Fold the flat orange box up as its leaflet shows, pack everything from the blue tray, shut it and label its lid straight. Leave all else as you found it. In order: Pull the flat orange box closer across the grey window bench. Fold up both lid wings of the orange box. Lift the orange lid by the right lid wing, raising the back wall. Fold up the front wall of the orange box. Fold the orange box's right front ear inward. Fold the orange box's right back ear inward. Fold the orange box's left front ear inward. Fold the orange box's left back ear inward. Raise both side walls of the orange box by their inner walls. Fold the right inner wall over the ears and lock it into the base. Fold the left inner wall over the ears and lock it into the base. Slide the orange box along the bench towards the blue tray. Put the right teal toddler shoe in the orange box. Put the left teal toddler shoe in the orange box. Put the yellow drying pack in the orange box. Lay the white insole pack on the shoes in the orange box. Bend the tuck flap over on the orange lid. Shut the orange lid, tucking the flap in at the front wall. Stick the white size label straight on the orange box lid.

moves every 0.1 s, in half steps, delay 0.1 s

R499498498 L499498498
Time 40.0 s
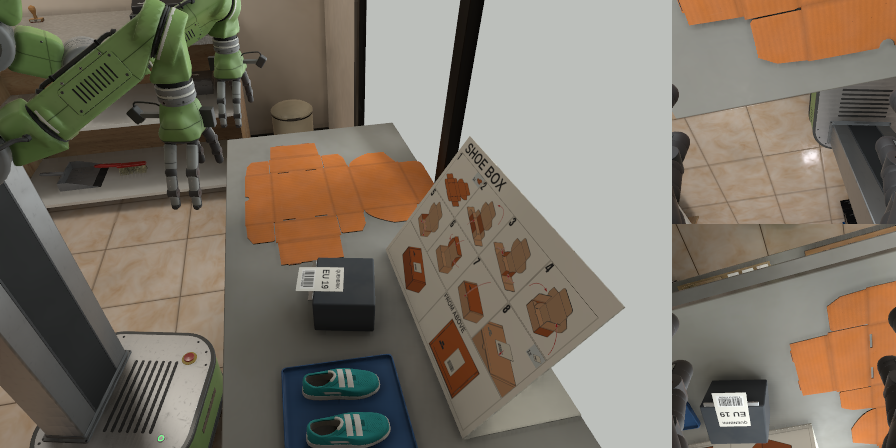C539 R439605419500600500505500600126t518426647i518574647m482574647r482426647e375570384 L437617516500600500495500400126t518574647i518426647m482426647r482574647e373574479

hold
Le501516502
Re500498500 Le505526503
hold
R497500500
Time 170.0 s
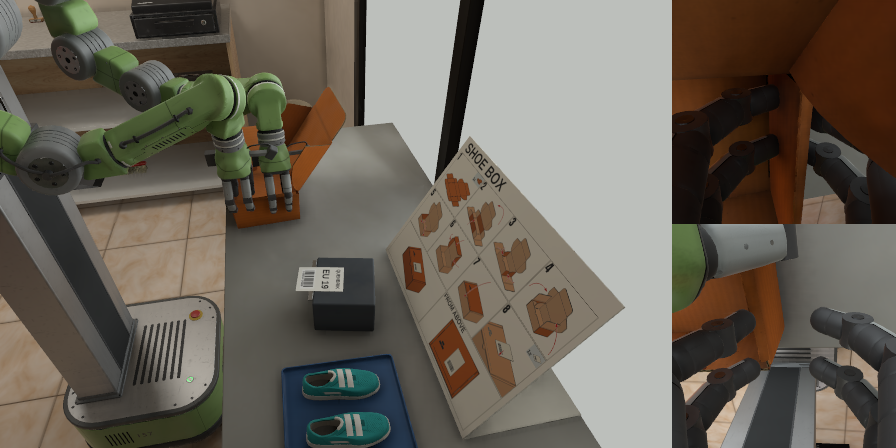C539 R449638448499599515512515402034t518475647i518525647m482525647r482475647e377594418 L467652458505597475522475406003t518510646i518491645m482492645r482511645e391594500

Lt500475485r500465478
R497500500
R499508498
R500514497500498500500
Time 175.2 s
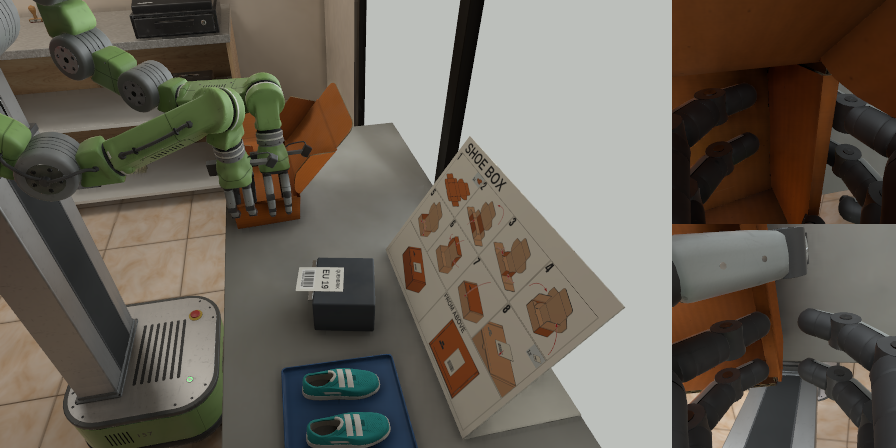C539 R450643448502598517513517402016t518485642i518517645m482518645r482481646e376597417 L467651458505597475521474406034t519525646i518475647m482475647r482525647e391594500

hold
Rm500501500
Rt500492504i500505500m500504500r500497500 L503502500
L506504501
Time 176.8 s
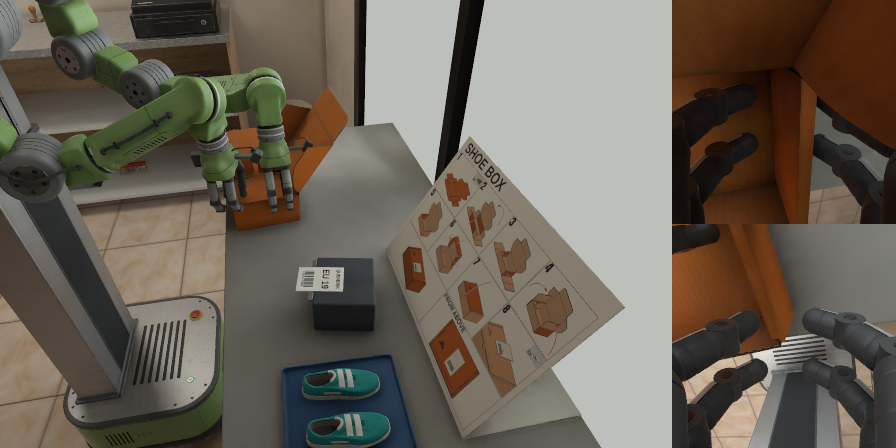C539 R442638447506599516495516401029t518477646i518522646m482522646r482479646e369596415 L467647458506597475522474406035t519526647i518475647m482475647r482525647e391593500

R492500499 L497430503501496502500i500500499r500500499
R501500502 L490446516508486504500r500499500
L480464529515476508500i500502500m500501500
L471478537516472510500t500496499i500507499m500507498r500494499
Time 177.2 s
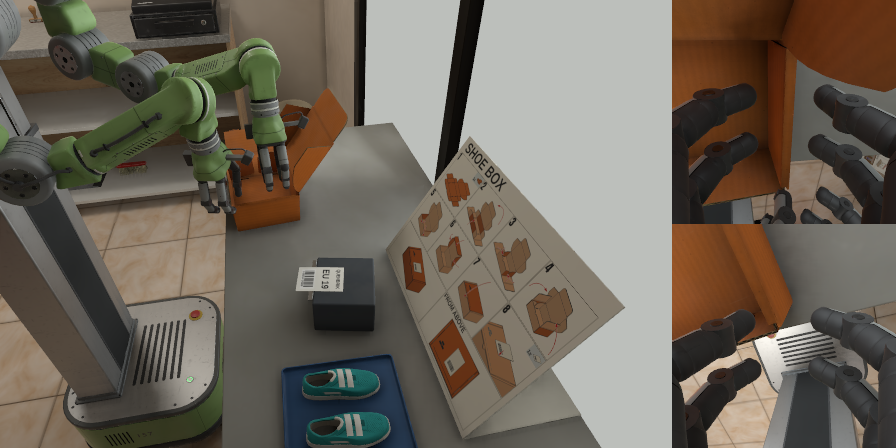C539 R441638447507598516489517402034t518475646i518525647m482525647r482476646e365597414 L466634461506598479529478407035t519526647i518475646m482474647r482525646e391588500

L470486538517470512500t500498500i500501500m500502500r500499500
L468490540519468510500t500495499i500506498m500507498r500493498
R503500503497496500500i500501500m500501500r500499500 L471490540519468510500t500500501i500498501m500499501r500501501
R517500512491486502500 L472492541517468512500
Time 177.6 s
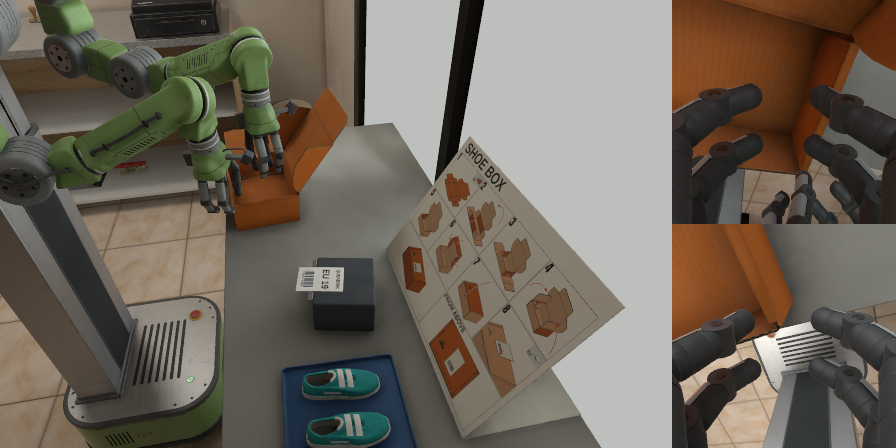C539 R440638447507598516489517402034t518475646i518525647m482525647r482476646e365597414 L459630469502600492550492414027t519522646i518479646m482479646r482521646e388586501

R531498521487474503500t500499500m500502500r500498500 L475494545516466510500t500500501i500499501m500499501r500501501
R537498526485468504500i500501500 L477498550514464507500i500499500m500499500r500501500
R537498526484468503500 L477500553511464507500i500501500r500499500
R535502526486470502500 L478502555507464505500
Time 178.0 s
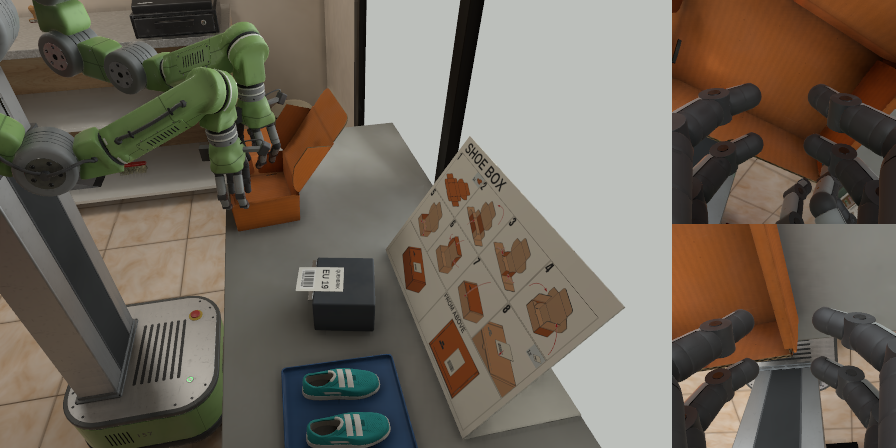C539 R447638451501600508508507401036t518474646i518526647m482526647r482474646e375594417 L455629479497600501571503429029t519522647i518478647m482478646r482522647e386584502

R528510521488474502500t500502500i500498500m500498500r500502500 L479504556504464502500m500501500
R515528511493486501500t500505499i500493498m500493498r500506499 L482506559503462500500m500501500
R503544503t500502500i500497500m500497500r500502500 L483506558502462499500
R497552500t500504499i500494499m500494499r500505499 L483508558502464499500
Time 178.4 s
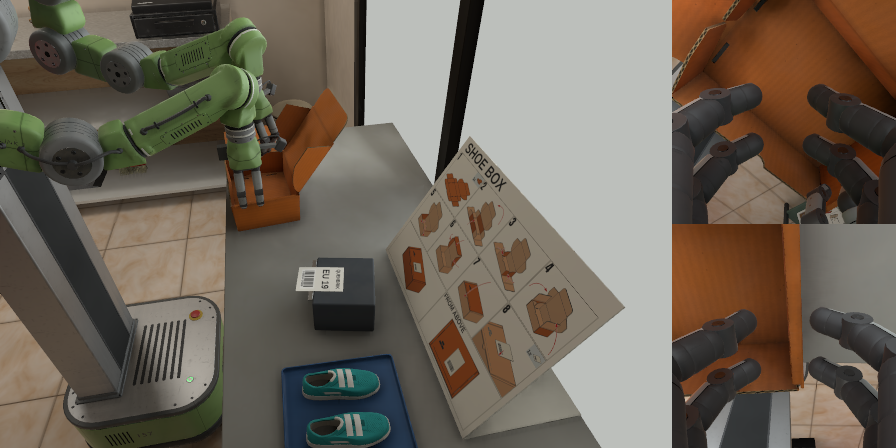C539 R452642454499600500523500403030t518477646i518523646m482523646r482477646e384593422 L451630491496600502587505451028t519522647i518478647m482478646r482521647e381585507

R497546500t500510497i500486496m500486496r500514496 L483508558499464498500t500499500i500501500
R497528500t500504501i500496501m500496501r500503501 L486508558499462498500
Rt500502501i500498501m500504501r500502501 L486508558502462499500t500498500r500498500
Rt500501502i500500502r500500502 L485508557502464499500t500499500m500501500r500499500
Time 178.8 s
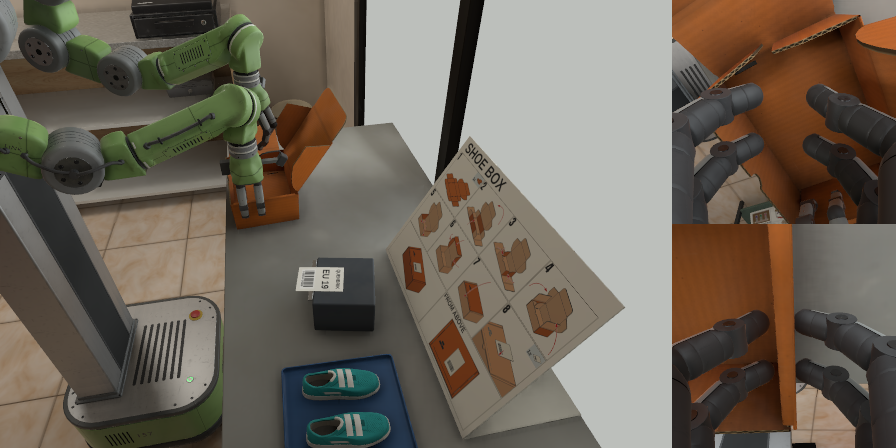C539 R452650454499600500522500403016t518483646i518515645m482515645r482484645e383597422 L448632503497600501597503477026t519521647i518479647m482479646r482521647e376588511

Rt500504501i500497501r500503501 L483508558500464497500
R499500498t500504500i500496500 L483506558500464497500
Rt500505500i500495500r500504500 L485506557500464497500i500501500
Rt500506500i500495500r500505500 L485508557500464500500
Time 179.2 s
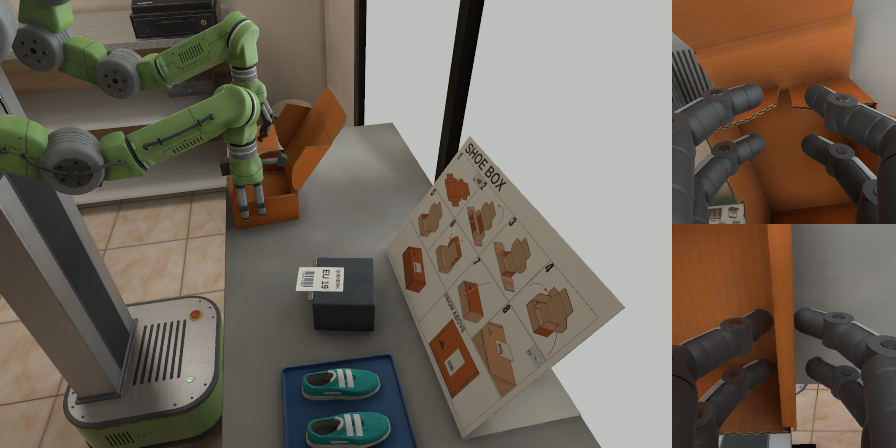C539 R452650454500600500522500402011t518486647i518513647m482523646r482486647e383597421 L445633516499600500600501504025t519520647i518479647m482479646r482520647e372591514

Ri500495500r500505500 L485506551500466500500
Rt500500499i500501500r500505500 L492502530502480499500
Rt500499499i500500499r500505500
Rt500508497i500488495m500492498r500509496
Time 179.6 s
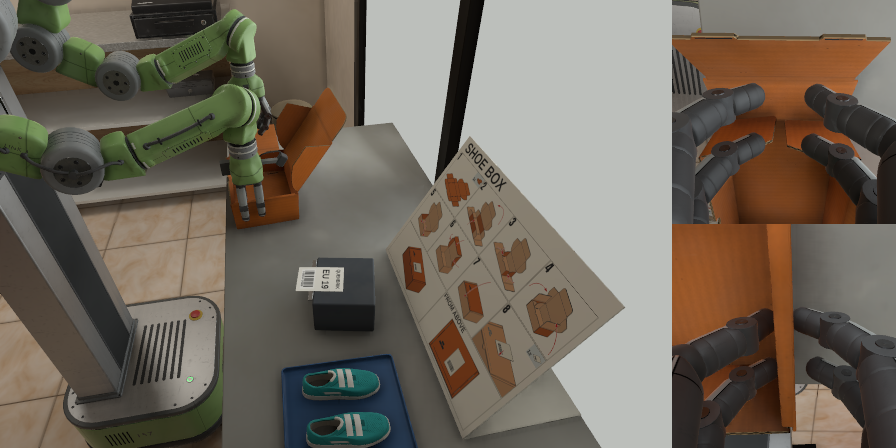C539 R452650454500600500522500402008t518489647i518513647m482523646r482490647e383597421 L443634525500600499597500523024t519520647i518480647m482479646r482520647e370593515

Rt500519492i500474487m500477491r500522488 L499500498500500500500
Rt500526486i500463477m500466483r500533478
Rt500526485i500460474m500470484r500531478
Rr500530480
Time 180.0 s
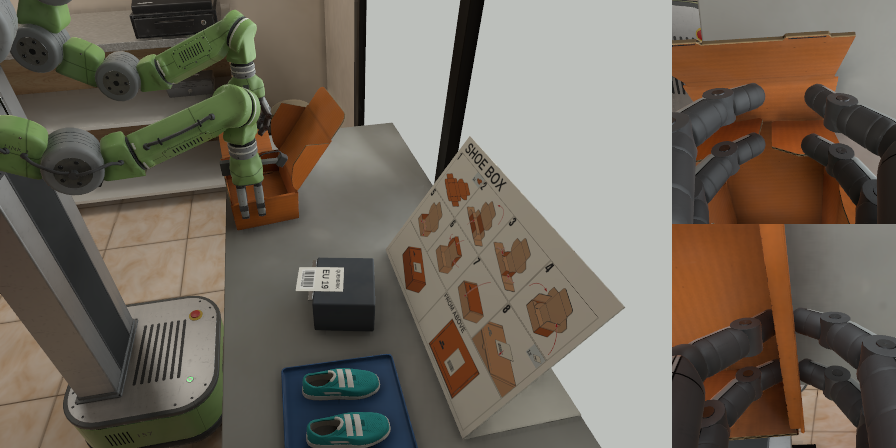C539 R452650454500600500522500402003t518492646i518511646m482515644r482495645e383597421 L443635525500600499597500523024t519520647i518480647m482479646r482520647e370593515

Rm500472485r500529480
Ri500462475 L496498498
L496496498
Le494492499
hold
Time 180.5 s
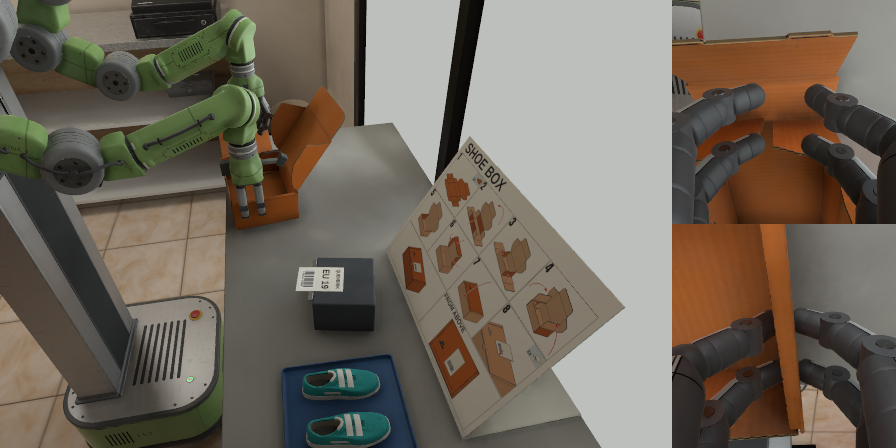C539 R452650454500600500522500403003t518492646i518511646m482515644r482495645e383597421 L443634525500600499597500523024t519520647i518480647m482479646r482520647e369593515

hold
hold
R497500500500504500500 L503500495500502500500
R497500500500508500500r500529481 L508504491
R497500500499512498500t501525484i500461474r500528481 L512506490500504500500
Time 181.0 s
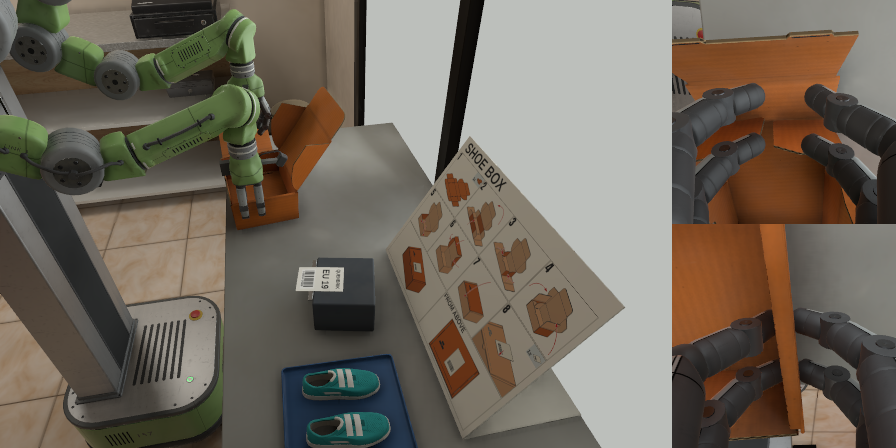C539 R452650454500600500521500402003t518492646i518511646m482515644r482495645e383597421 L443634524500600499598500522024t519520647i518480647m482479646r482520647e369592515

R497500500500512497500 L512506490500504500500
R497502500502512499500 L512504490500504500500
R497500500500512500500 L511508488502504499500
L505528491
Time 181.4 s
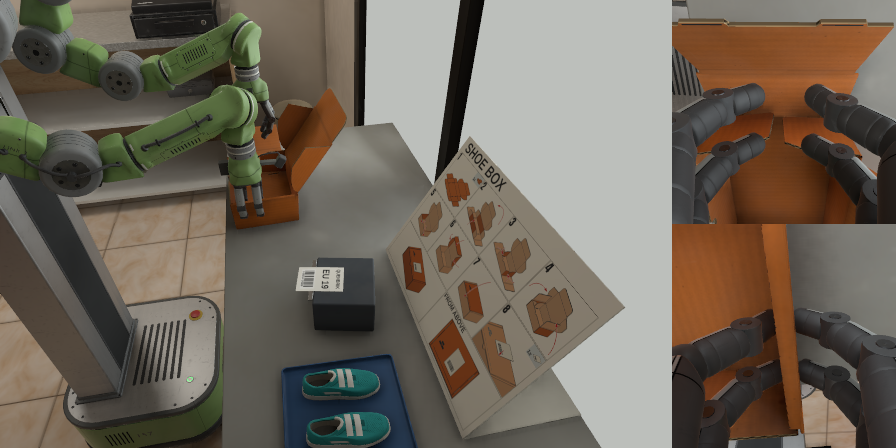C539 R452651454501600501513500401003t518493646i518511646m482515644r482495645e382598421 L446636522499600499598501520024t519520647i518480647m482479646r482520647e372593515

L502548493499502498500
L501556492
L500552487t500502500i500498500m500498500r500502500
Rr500528482 L502536475
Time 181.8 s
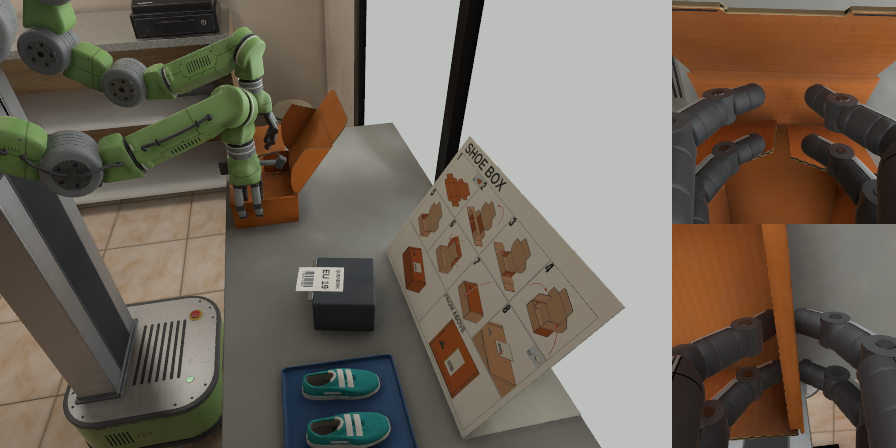C539 R452651454501600500510500401003t518493646i518511646m482515644r482495645e382598421 L447645520499600499598501518024t519520647i518480647m482480646r482520647e372598515

L503520463t500502500i500497500r500502500
L505508459t500503500i500497500m500497500r500503500
L505506462
L503504472t500504500i500496500m500495500r500505500
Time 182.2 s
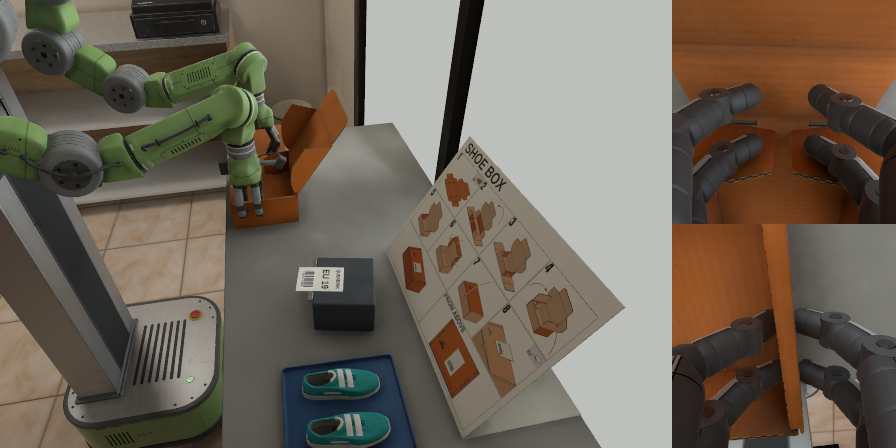C539 R452651454501600500510500401003t518493646i518511646m482515644r482495645e382598421 L448650514500600499598500518029t519523647i518477647m482477646r482523647e372601514

L502502480t500502500i500498500
Rt500525484r500527483 L501500486t500505500i500495500m500493501r500507500
L501500486t500502500i500498500m500496501r500504500
L501500486t500505500i500494500m500492500r500508499
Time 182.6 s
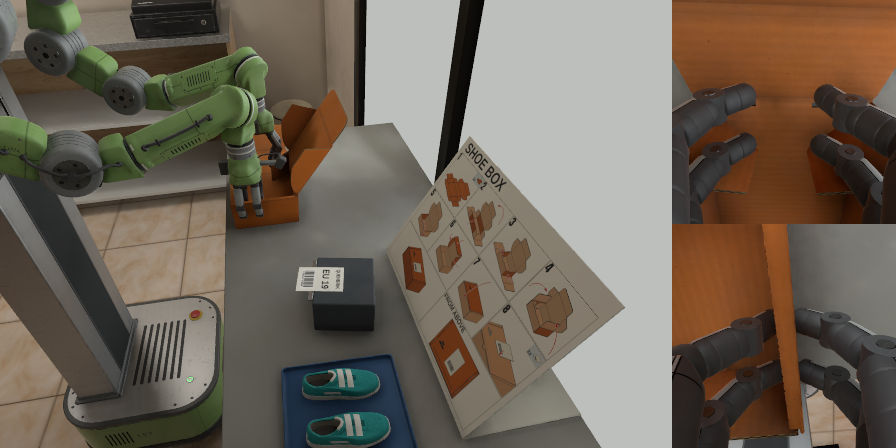C539 R452651454501600500510500401003t518493645i518511646m482515644r482495645e382598421 L449651509500600499598500518037t519527647i518474647m482473647r482527647e373601513

L500502487t500502500i500497500m500495500r500505500
L500502487t500506500i500494500m500491499r500509499
L501500486t500502500i500497500m500495500r500505500
L501500486t500506500i500494500m500492499r500508499
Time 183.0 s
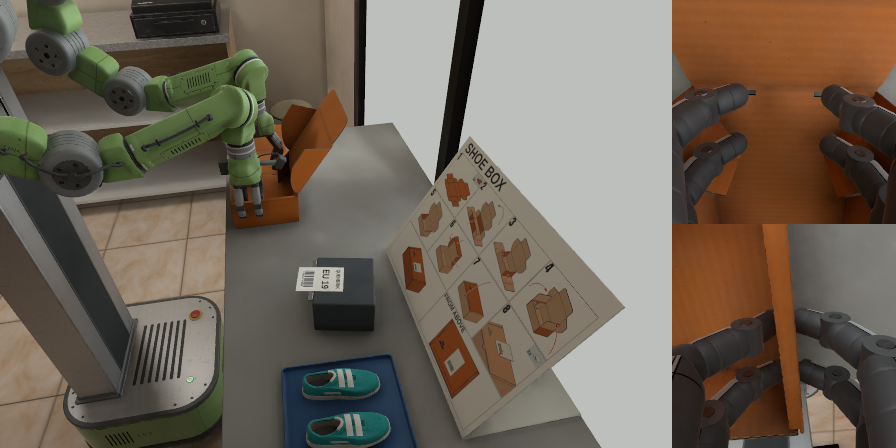C539 R452651454501600500510500400003t518493645i518511646m482515644r482495645e382598421 L450652506500600499598500518046t519531647i518469647m482466647r482534646e374601512

L501500489t500503500i500497500m500495500r500505500
L499500490t500506500i500494500m500492499r500508500
L499500493t500503500i500496500m500495500r500505500
Rt500526484r500526484 L499500496t500506500i500494500m500492500r500507500
